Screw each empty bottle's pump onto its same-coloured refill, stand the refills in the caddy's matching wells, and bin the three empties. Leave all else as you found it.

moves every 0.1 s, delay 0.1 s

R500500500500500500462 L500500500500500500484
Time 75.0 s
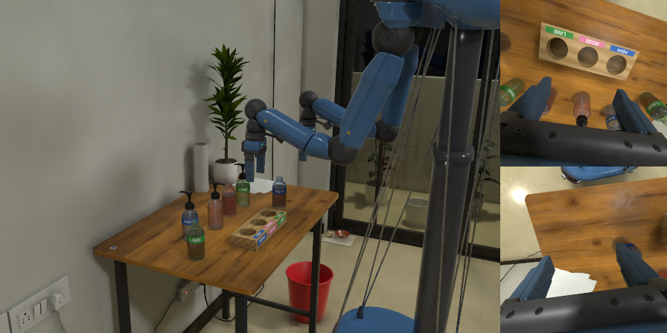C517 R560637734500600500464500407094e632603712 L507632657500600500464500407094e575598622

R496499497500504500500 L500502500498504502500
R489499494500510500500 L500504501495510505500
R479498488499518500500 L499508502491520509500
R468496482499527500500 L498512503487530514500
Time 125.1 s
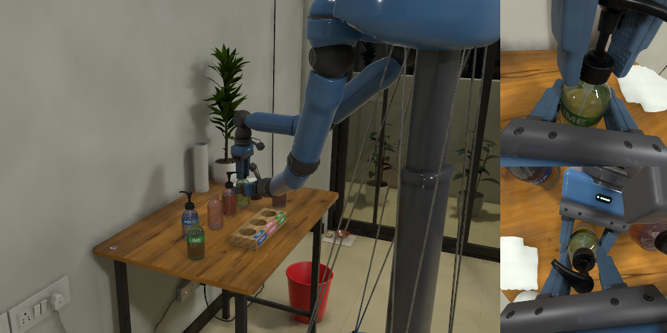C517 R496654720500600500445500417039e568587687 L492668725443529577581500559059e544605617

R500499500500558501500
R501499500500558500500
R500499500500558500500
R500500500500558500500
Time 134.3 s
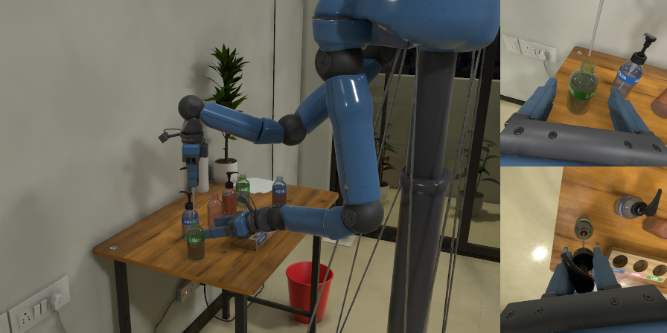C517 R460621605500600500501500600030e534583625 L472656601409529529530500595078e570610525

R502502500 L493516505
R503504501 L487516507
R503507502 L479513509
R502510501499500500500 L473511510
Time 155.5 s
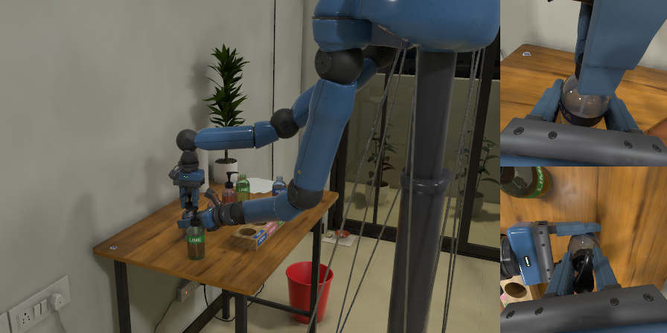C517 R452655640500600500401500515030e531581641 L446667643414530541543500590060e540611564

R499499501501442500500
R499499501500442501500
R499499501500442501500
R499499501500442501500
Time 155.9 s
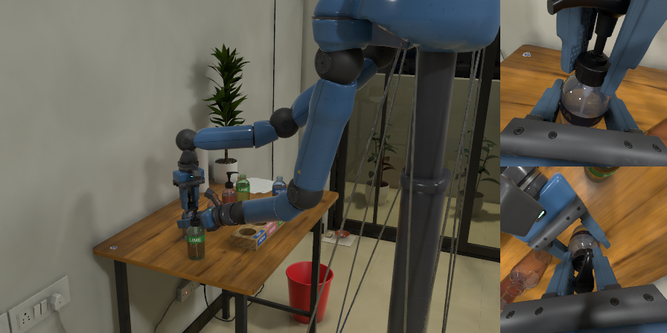C517 R452654640501600500426500433030e530581641 L446667643414530541543501590060e540611564

R499499500500441501500
R498499500500442501500
R498499500500442501500
R498499500499442501500
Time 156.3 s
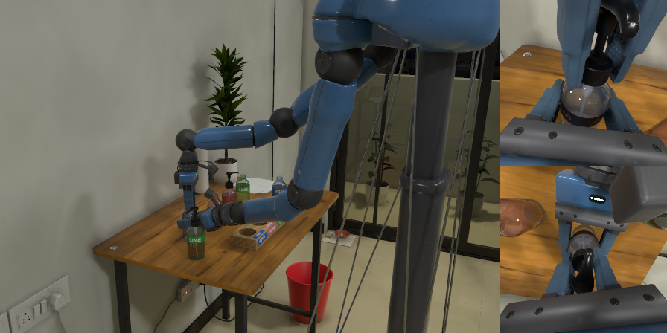C517 R452654640501600501516501401030e530581641 L446668643414530540543501590060e540611564

R499499500499442501500
R499499500499442501500
R499499500499442501500
R499499500500442501500
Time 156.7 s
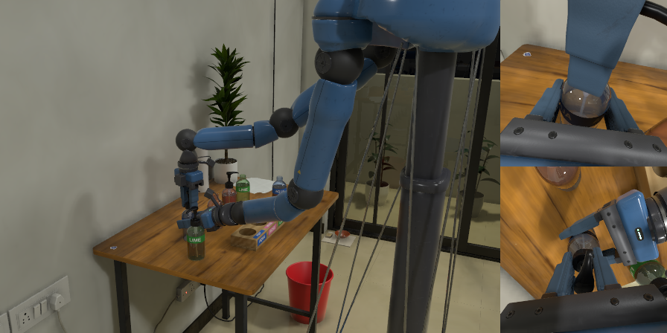C517 R452654640501600500580500440030e530581641 L446668643414530540543501590060e540611564

R499499500500442501500
R499499499500442500500
R499499500500442500500
R500499500499442501500
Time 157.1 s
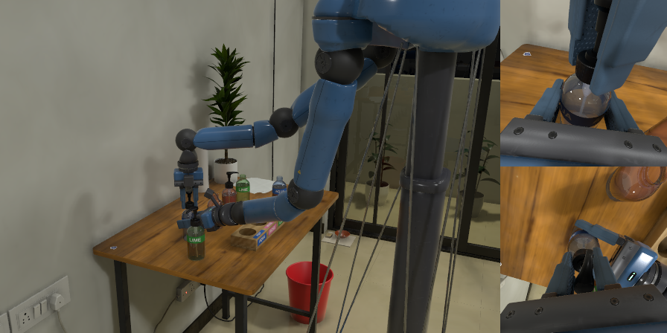C517 R452654640501600501594499535030e530581641 L446668643414530541543500590060e540611564

R500499500499442501500
R500499500500442500500
R500499500500446500500
R499499500500467500500
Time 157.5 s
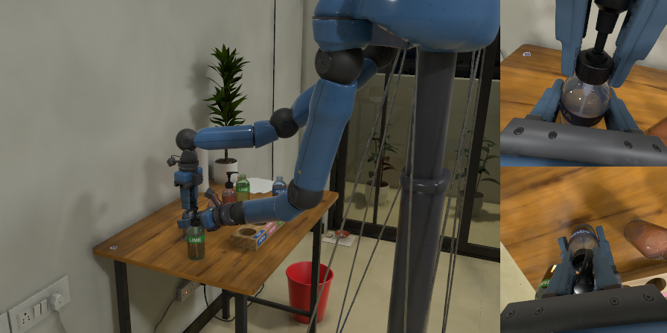C517 R452654640500600501543499590030e530581641 L446667643414530541543500590060e540611564

R500500500499489501500
hold
R500499500
R500499500500500500510
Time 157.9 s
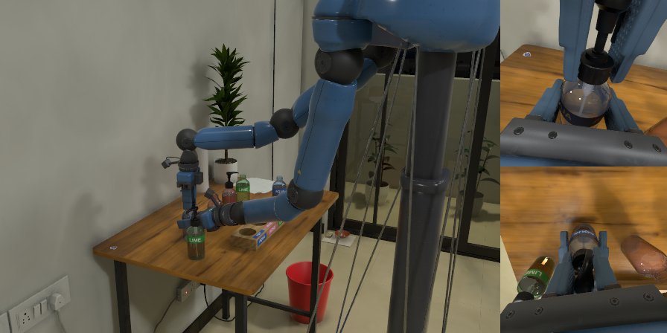C517 R452654640500600500525500597030e531581641 L446668643414530541543501590060e540611564

R499499500500500500509
hold
hold
hold
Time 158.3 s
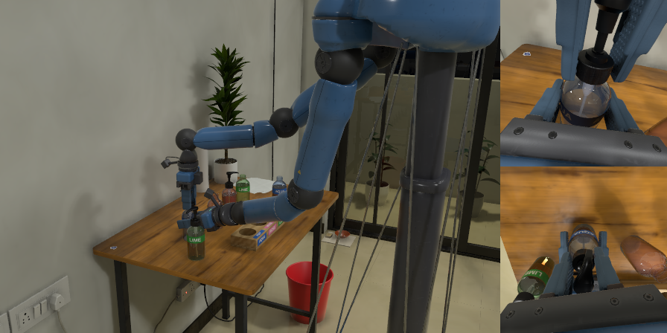C517 R452654640500600501525499597040e530581641 L446668643414530541543500590060e540611564

hold
hold
hold
R501500500500504500500
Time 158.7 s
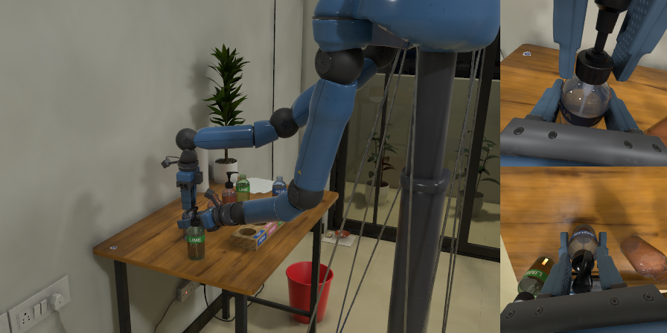C517 R452654640500600500525500597039e530581641 L446668643414530541543500590060e540611564

R501500500500524500500
R500500500500546500500
R500500499500557500500
R500500499500558501500
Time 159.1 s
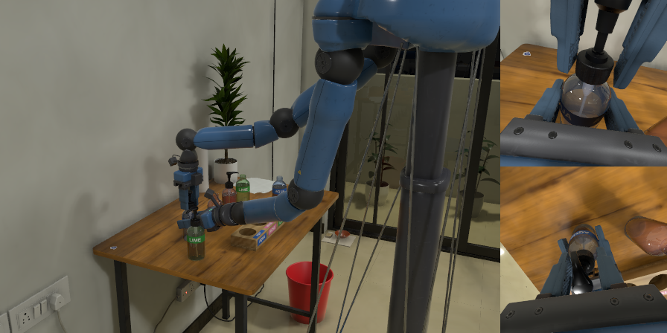C517 R452654640500600500567500575039e530581641 L446668643414530541543500590060e540611564

R500500500500558501500
R500499500500558500500
R500499500499559500500
R501500500499559500500
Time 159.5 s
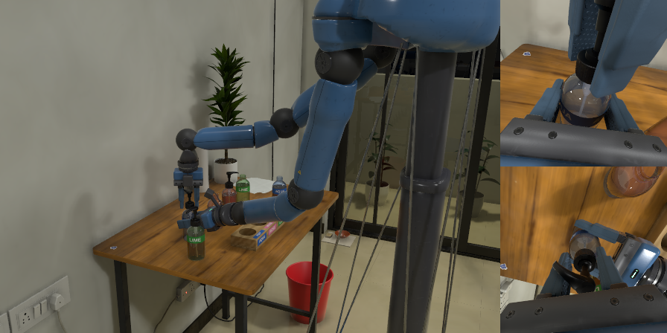C517 R452654640500600500600500495039e531581641 L446668643414530541543500590060e540611564

R501500500500558500500
R500499500500558500500
R500499500500558500500
R500500500500558500500
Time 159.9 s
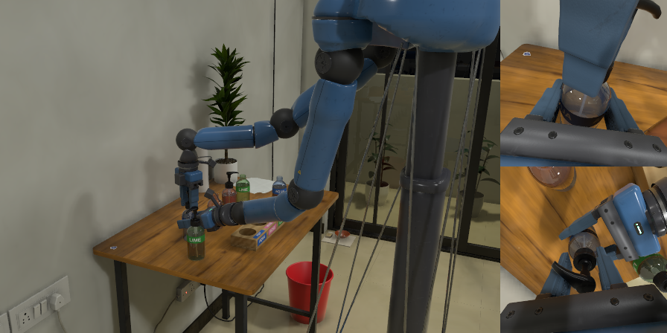C517 R452654640500600500559500419039e531581641 L446668643414530541543500590060e540611564

R500500500500558500500
R501500500500558500500
R501499500500559501500
R500499500500559501500
